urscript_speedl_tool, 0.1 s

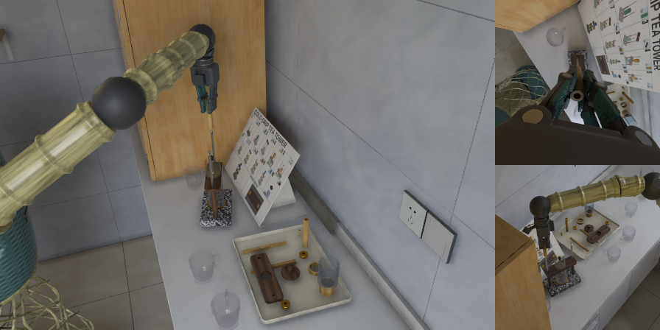R -157 597 1332, 1 100 3, 93 1 -36, 13. Camera 1775, -2 53 85, 100 4 0

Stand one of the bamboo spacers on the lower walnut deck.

speedl(in_tool([-0.002, -0.002, 0.024, -0.03, 0.03, 0.00]), a=5)
rq_move(237)
